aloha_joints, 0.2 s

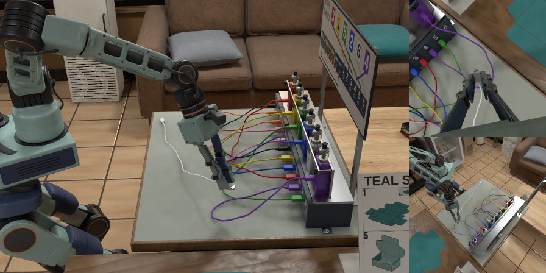R joints -79 -45 -110 111 -76 48 67, 373 -447 886, 20 -37 -91, -88 -48 1, 16. Torso joints 271. Base. Camera -139 -1312 1623, 40 75 -52, 87 -49 -3
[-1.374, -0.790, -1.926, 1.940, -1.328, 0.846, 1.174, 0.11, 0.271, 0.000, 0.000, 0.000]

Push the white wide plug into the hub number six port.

[-1.402, -0.903, -1.898, 1.814, -1.306, 0.847, 0.873, 0.06, 0.271, 0.000, 0.000, 0.000]
